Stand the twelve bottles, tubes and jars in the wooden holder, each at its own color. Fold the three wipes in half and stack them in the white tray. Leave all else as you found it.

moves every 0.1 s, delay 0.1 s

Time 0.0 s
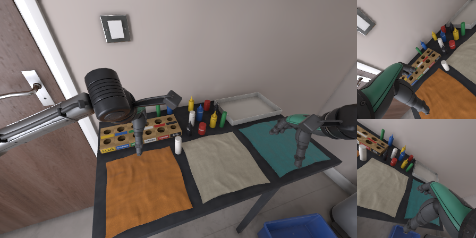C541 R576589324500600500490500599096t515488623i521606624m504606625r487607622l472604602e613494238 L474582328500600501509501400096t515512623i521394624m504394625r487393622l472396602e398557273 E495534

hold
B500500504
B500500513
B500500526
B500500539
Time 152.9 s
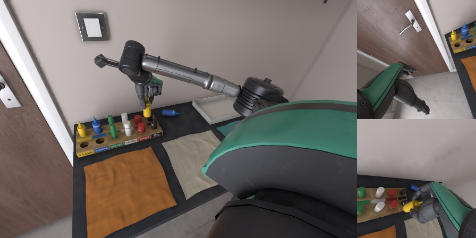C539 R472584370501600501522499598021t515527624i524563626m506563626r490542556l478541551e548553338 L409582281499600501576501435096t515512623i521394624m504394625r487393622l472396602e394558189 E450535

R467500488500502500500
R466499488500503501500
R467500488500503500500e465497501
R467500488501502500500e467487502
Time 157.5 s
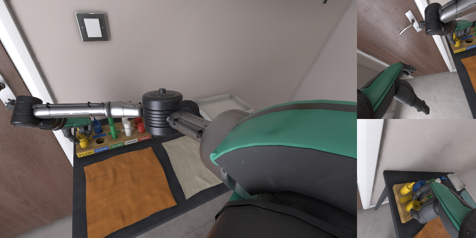C539 R418614352499600501536500593021t515527624i524563625m506563625r490542556l478541551e494558325 L409582281499600501576501435096t515512623i521394624m504394625r487393622l472396602e394558189 E450535

hold
hold
Rt501510498
Rt500505499i500498500m500497499
Rt500499500i500501500m500501500
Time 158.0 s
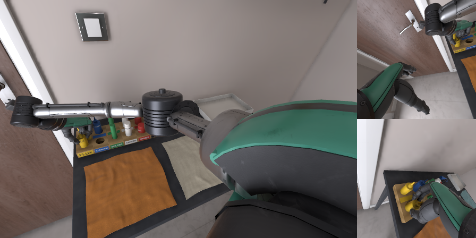C539 R418614352499600501536500593022t515526624i524563626m506563625r490542556l478541551e494558325 L409582281499600501576501435096t515512623i521394624m504394625r487393622l472396602e394558189 E450535

hold
Rt500498500i500502500m500501500
Rt500498500i500502500m500502500
Rt500497500i500503500m500503500
Rt500496500i500507500m500507500r500498503l501498502
Rt500498500r500498506l501498505
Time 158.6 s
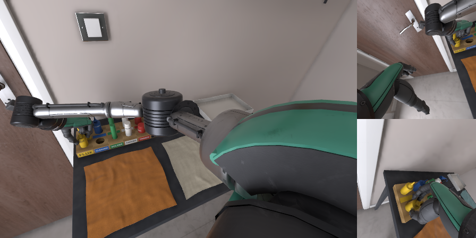C539 R418614352499600501536500593029t515523624i524567626m506567625r490542556l478541551e494558325 L409582281499600501576501435096t515512623i521394624m504394625r487393622l472396602e394558189 E450535

Rr500498506l501498505
Rr500500503l500499503
Rr500500502l500500502
Rr500500502l500500502
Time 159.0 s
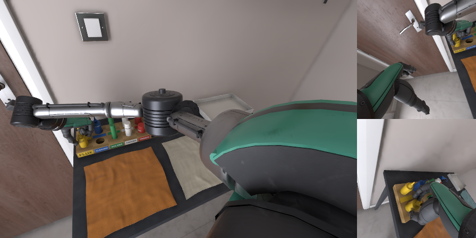C539 R418614352499600501536500593036t515521624i524572626m506572626r490540564l479539558e494558325 L409582281499600501576501435096t515512623i521394624m504394625r487393622l472396602e394558189 E450535

hold
Rr500500502l501500502
Rr500500502
R500497500r500500502
R500492500l500500501
R500484500
R500476500
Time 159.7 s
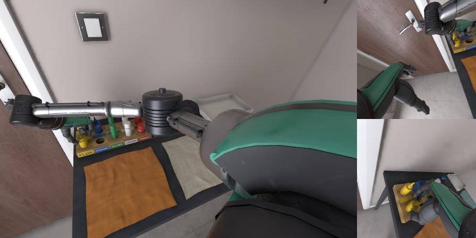C539 R418612352500600501536500593036t515521624i524572626m506572626r490540566l479539560e495557325 L409582281499600501576501435096t515512623i521394624m504394625r487393622l472396602e394558189 E450535

R500469500
R500466500
R501466500
R503466502
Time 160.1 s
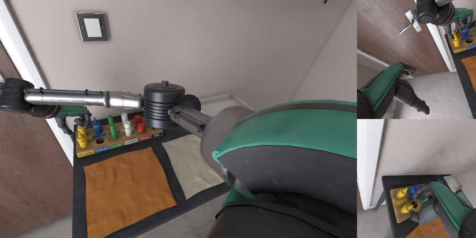C539 R418599352499600501536500593036t515521624i524572626m506572625r490540566l479539560e495552327 L409582281499600501576501435096t515512623i521394624m504394625r487393622l472396602e394558189 E450535

R509472506500499502500e511487510
R517481512500498504500
R525490518501497505500
R528497520501497505500
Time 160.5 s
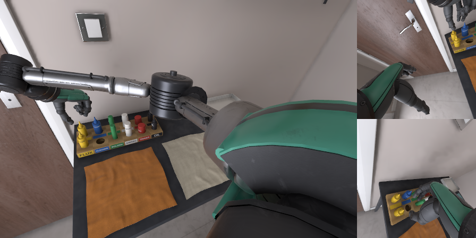C539 R423589355496600501534500594036t515521624i524572626m506572625r490540566l479539560e504549333 L409583281499600501576501435096t515512623i521394624m504394625r487393622l472396602e394558189 E450535

R529501520501497505500
R528502520500497505500
R528501520501497505500
R528501520501496505500e540498509
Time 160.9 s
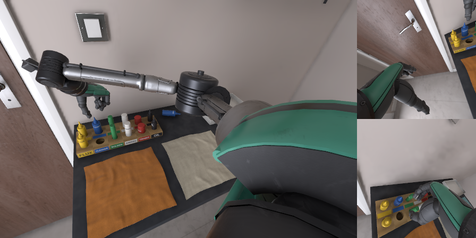C539 R434590364488599502530502595036t515521624i524572626m506572625r490540566l479539560e520551338 L409583281499600501576501435096t515512623i521394624m504394625r487393622l472396602e394558189 E450535

R529501520501496506500e541496507
R529501520501497506500
R528501520501497505500
R528501520501497505500
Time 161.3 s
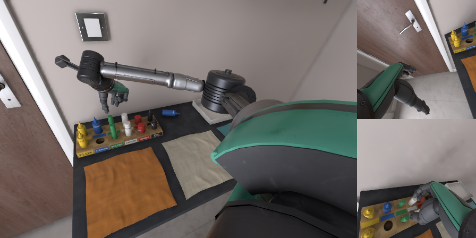C539 R447590373479598503524502597036t515521624i524572626m506572625r490540566l479539560e537550340 L409582281499600501576501435096t515512623i521394624m504394625r487393622l472396602e394558189 E450535

R529501521500497506500
R529501521500497506500
R528501520501496505500
R528501520501497505500
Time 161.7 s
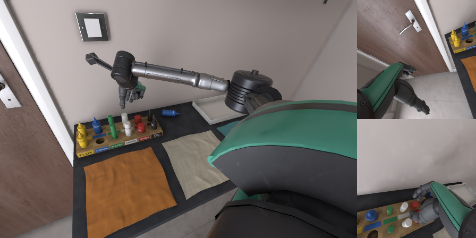C539 R457590381472596503520503598036t515521624i524572626m506572625r490540566l479539560e552548338 L409582281499600501576501435096t515512623i521394624m504394625r487393622l472396602e394558189 E450535

R529501520501497506500
R529501520501497506500
R529501520501497505500
R528501520501497505500
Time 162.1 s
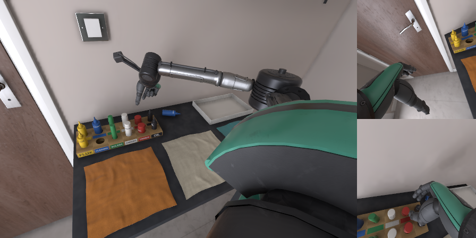C539 R469591389464593503515503599036t515521624i524572626m506572625r490540566l479539560e565544334 L409582281499600501576501435096t515512623i521394624m504394625r487393622l472396602e394558189 E450535

R528501521501497506500
R529502521501496506500
R529501520501496506500
R529501520501497505500
